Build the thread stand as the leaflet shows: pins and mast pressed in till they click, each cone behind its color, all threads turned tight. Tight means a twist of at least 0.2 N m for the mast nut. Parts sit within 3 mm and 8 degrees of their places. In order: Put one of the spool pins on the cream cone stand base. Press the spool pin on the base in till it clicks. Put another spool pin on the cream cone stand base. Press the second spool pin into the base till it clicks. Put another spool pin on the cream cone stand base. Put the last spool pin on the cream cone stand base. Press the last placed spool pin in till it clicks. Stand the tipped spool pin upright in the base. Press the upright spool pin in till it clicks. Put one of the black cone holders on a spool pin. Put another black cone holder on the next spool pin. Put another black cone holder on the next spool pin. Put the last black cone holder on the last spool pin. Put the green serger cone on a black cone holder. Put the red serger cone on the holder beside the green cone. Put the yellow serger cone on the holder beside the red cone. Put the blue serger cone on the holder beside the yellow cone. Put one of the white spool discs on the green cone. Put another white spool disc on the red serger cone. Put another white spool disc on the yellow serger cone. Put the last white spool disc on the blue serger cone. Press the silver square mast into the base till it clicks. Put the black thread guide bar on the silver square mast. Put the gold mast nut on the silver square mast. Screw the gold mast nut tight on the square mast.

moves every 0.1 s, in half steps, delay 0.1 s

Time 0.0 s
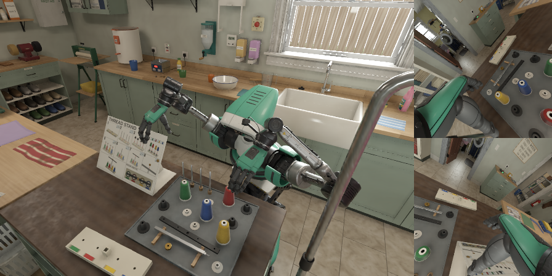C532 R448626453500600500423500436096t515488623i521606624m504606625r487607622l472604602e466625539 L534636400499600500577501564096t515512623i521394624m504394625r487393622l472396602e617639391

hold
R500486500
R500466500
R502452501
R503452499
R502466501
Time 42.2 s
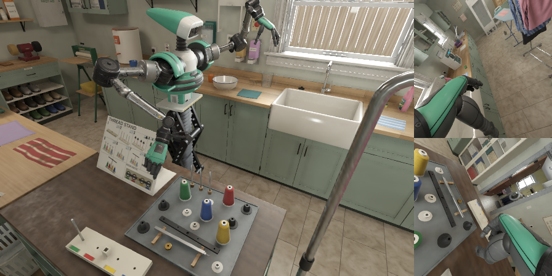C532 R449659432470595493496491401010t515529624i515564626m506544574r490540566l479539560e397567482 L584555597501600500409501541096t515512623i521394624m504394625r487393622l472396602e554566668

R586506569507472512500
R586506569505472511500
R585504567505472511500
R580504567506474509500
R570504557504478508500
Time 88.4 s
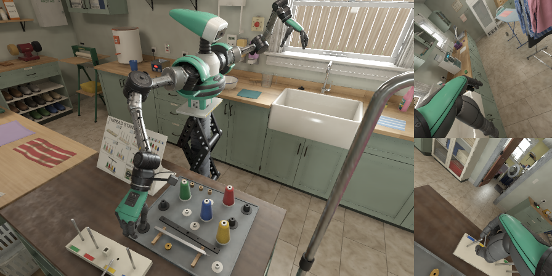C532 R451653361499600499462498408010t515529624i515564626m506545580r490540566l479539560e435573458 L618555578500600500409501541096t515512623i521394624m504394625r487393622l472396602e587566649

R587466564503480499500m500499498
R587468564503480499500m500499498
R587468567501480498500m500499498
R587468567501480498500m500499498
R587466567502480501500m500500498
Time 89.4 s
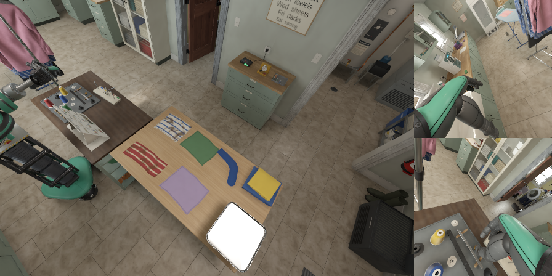C557 R162795593501600501518499598009t515529624i515564626m506544574r490540566l479539560e219724513 L017715427500600500585501448096t515512623i521394624m504394625r487393622l472396602e038726353

R405466448499480502500
R405466448497480501500
R405466448497480501500
R406468446500480500500
R408468447500480500500
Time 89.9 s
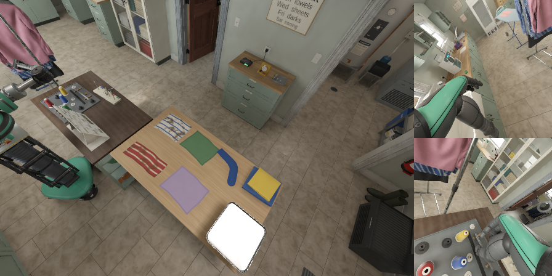C557 R138787580500600500500500600009t515529624i515564626m506544574r490540566l479539560e216727518 L017715427500600501585501448096t515512623i521394624m504394625r487393622l472396602e038726353

R407468448500480500500
R407466448498480499500
R407466448498480499500
R407466448499480502500
R407466448499480502500
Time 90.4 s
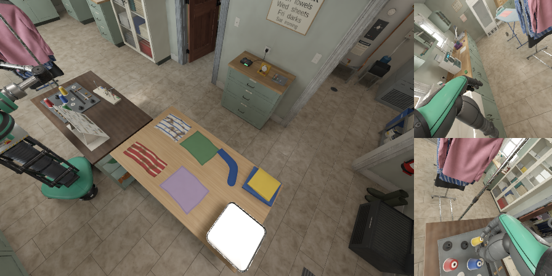C557 R114778566501600500482500598009t515529624i515564626m506544574r490540566l479539560e205735529 L017715427500600501585501448096t515512623i521394624m504394625r487393622l472396602e038726353

R405466448500480500500
R408466447500480500500
R410468448500482500500e403534532
R414470452500484500500
R430474460500486500500
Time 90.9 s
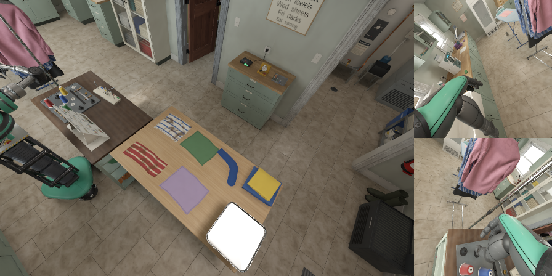C557 R090770553500600500466500594009t515529624i515564626m506544574r490540566l479539560e182746540 L017715427500600501585501448096t515512623i521394624m504394625r487393622l472396602e038726353

R452482471499488502500
R476490486
hold
R502500501500500500500
R502500501
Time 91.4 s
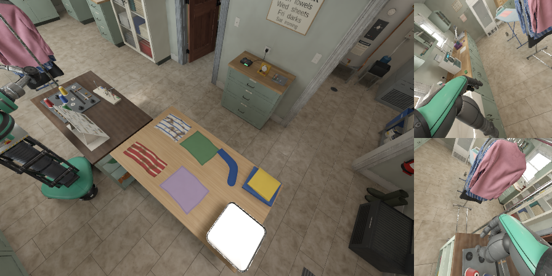C557 R081766548500600500460500592009t515529624i515564626m506544574r490540566l479539560e169749542 L017715427500600501585501448096t515512623i521394624m504394625r487393622l472396602e038726353

hold
B499501495
B495504487
B491507477
B488510468
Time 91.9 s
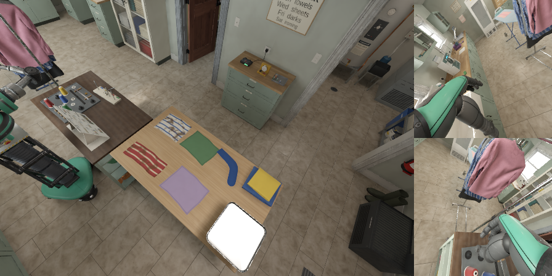C557 R084767548500600500462500593009t515529624i515564626m506544574r490540566l479539560e172749540 L017715429500600500584500446096t515512623i521394624m504394625r487393622l472396602e037726354

B485513458
B482516449
B479518441
B477520435
B475522429
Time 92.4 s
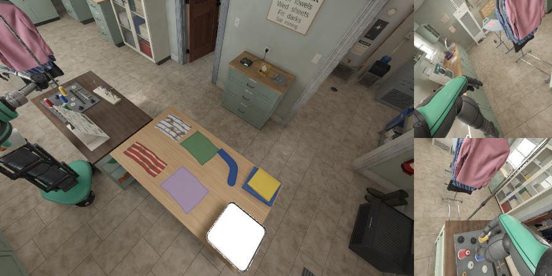C557 R111766544500600500479500598009t515529624i515564626m506544574r490540566l479539560e193749523 L024715438500600501573501432096t515512623i521394624m504394625r487393622l472396602e031726360

B473524423
B472526419
B471527416
B470527414
B470527414
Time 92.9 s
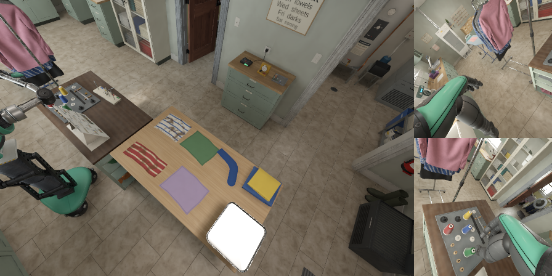C557 R151766527500600500507500600009t515529624i515564626m506544574r490540566l479539560e223749486 L037715450500600501551501414096t515512623i521394624m504394625r487393622l472396602e022726373

B470527415
B471526416
B472525419
B474524424
B475522429
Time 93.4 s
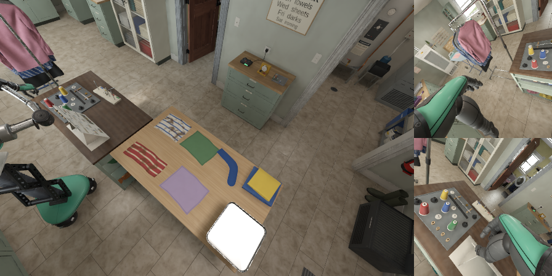C557 R186766499500600500536500593009t515529624i515564626m506544574r490540566l479539560e243749437 L055715458500600501524501403096t515512623i521394624m504394625r487393622l472396602e018726390

B477520435
B479518442
B482515450
B485512459
B489510469
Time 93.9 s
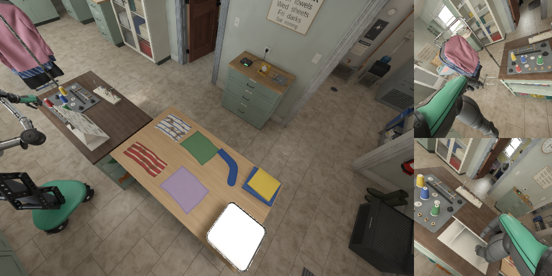C557 R205766473500600500555500584009t515529624i515564626m506544574r490540566l479539560e248749398 L068715461500600501503501400096t515512623i521394624m504394625r487393622l472396602e018726402

B492507478
B495504488
B498500495
B501498495
B502494489
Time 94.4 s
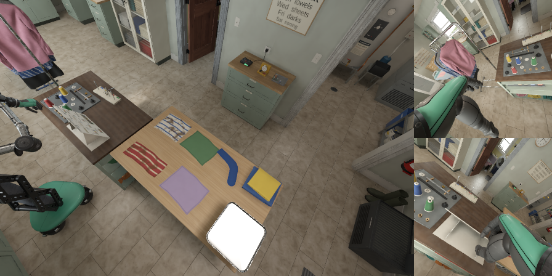C557 R209766465500600500560500580009t515529624i515564626m506544574r490540566l479539560e247749386 L072715461500600501497501400096t515512623i521394624m504394625r487393622l472396602e018726406

B502492482
B503489476
B503486470
B504483464
B504481458
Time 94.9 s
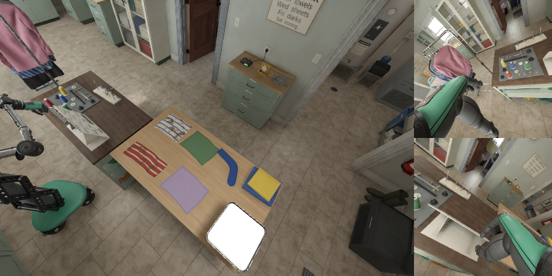C557 R223766460500600500566500575009t515529624i515564626m506544574r490540566l479539560e254749378 L086715467501600501489501401096t515512623i521394624m504394625r487393622l472396602e027726415

B505478452
B505475447
B506473442
B506471437
B506469433
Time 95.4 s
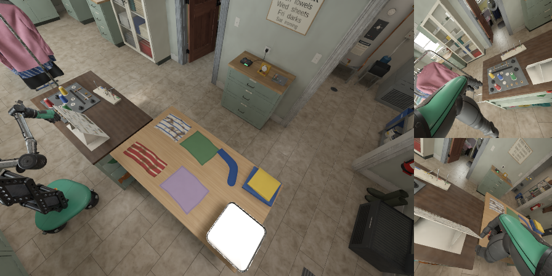C557 R254766442500600500579500562009t515529624i515564626m506544574r490540566l479539560e268749357 L120715474501600500471501404096t515512623i521394624m504394625r487393622l472396602e051726433

B506467429
B506466425
B506464421
B507462418
B507461415
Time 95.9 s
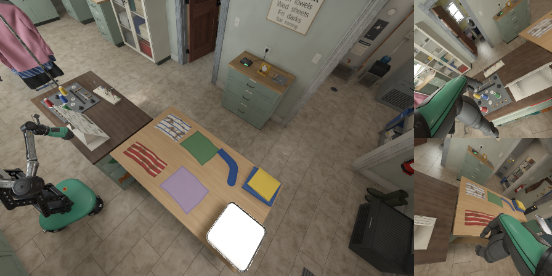C557 R290766407500600500592500539009t515529624i515564626m506544574r490540566l479539560e281749322 L170715473501600500446500416096t515512623i521394624m504394625r487393622l472396602e091726451

B507461413
B507460412
B508459411
B507458410
B507458410
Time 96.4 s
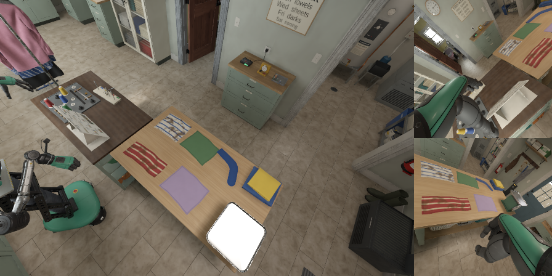C557 R319766355500600500600500508009t515529624i515564626m506544574r490540566l479539560e285749277 L226715455501600500423500436096t515512623i521394624m504394625r487393622l472396602e143726459

B507458410
B507459410
B507459411
B507460413
B507461415
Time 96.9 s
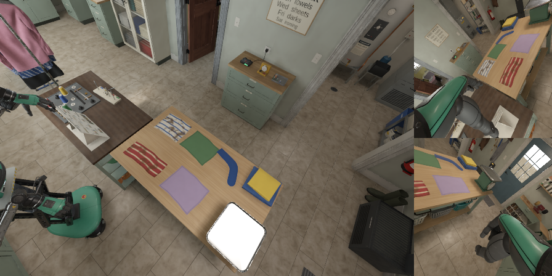C557 R331766294500600500597500476009t515529624i515564626m506544574r490540566l479539560e274749232 L274715419500600500407500464096t515512623i521394624m504394625r487393622l472396602e197726449

B507462417
B507463420
B507464423
B506466427
B506468430
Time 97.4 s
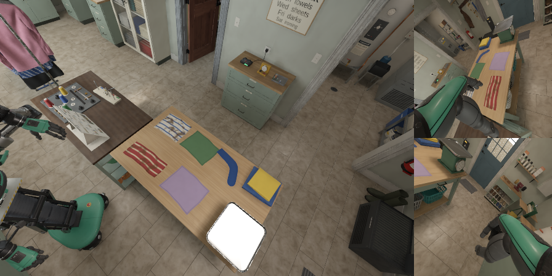C557 R325766240500600500586500449009t515529624i515564626m506544574r490540566l479539560e252749196 L306715375500600500400500492096t515512623i521394624m504394625r487393622l472396602e242726426

B506470435
B506473439
B505475445
B505477450
B504479455
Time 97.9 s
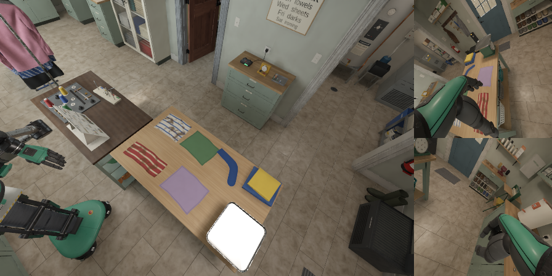C557 R310766200500600500573500432009t515529624i515564626m506544574r490540566l479539560e228749173 L321715337500600500401500514096t515512623i521394624m504394625r487393622l472396602e270726399

B504482460
B503485467
B503488473
B502490479
B502493485
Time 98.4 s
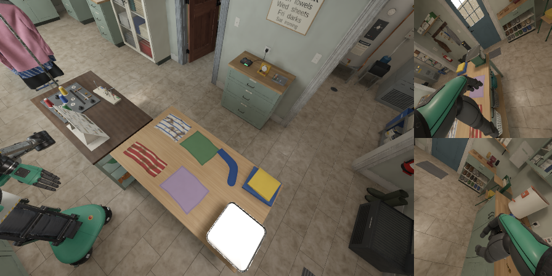C557 R298767181500600500565500424009t515529624i515564626m506544574r490540566l479539560e212749162 L325715315501600500403501526096t515512623i521394624m504394625r487393622l472396602e284726381

B501496492
hold
B501500500
B503501500
B504500500
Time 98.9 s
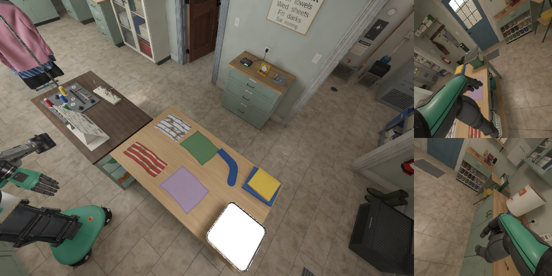C557 R295766177500600500562500422009t515529624i515564626m506544574r490540566l479539560e208749160 L326715310501600500404501529096t515512623i521394624m504394625r487393622l472396602e287726377

B505500499
B507500499
B509500498
B510500498
B511500498
